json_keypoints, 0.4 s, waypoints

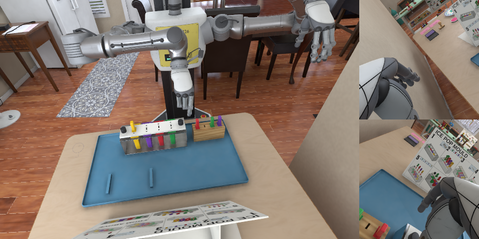R 567 -20 923, 0 0 -100, 100 -2 0, 35, tips 13 15 134, 16 86 136, 7 47 80, -11 43 71. L 539 406 1086, 0 0 -100, -100 0 0, 104, tips 9 10 133, 25 -112 135, 7 -113 135, -11 -113 131. Base. Camera 1146 -93 1403, -73 5 -68, 12 99 -6
{"right": {"points": [567.7, -20.1, 1042.5, 539.6, -19.7, 922.7, 594.6, -20.6, 922.4], "thumb": [12.8, 15.1, 134.1], "index": [16.4, 86.1, 135.6], "middle": [7.1, 46.6, 79.7], "ring": [-10.9, 43.4, 70.9]}, "left": {"points": [539.9, 406.0, 1205.7, 477.5, 405.8, 1085.9, 601.2, 406.0, 1085.4], "thumb": [8.8, 9.9, 133.1], "index": [24.9, -112.5, 134.8], "middle": [6.5, -112.6, 135.3], "ring": [-11.4, -113.3, 131.3]}, "base": [0.0, 0.0, 0.000]}

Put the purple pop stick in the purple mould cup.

{"right": {"points": [563.4, 104.4, 1005.3, 535.3, 104.6, 885.4, 590.3, 104.1, 885.1], "thumb": [12.8, 15.2, 134.1], "index": [16.5, 86.3, 135.6], "middle": [7.2, 46.7, 79.4], "ring": [-10.8, 43.2, 70.9]}, "left": {"points": [539.6, 406.2, 1205.7, 477.4, 405.8, 1085.9, 601.1, 405.9, 1085.6]}}
